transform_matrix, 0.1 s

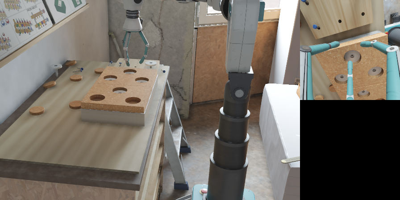R 467 -221 123, 1 3 -100, -70 72 1, 64, tips 0 -39 200, 33 19 199, -33 20 199. Base. Camera 169 1370 690, 12 -90 -43, -99 -14 1
matrix: -0.718 -0.696 0.011 0.467 -0.696 0.718 0.030 -0.221 -0.029 0.014 -0.999 0.123; gripper: 0.064; thumb: 0.000 -0.039 0.200; index: 0.033 0.019 0.199; middle: -0.033 0.020 0.199
base: 0.000 0.000 0.000

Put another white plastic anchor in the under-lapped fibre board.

matrix: -0.703 -0.711 0.009 0.464 -0.711 0.703 0.031 -0.226 -0.029 0.015 -0.999 0.122; gripper: 0.065; thumb: 0.000 -0.040 0.200; index: 0.034 0.020 0.199; middle: -0.034 0.020 0.199
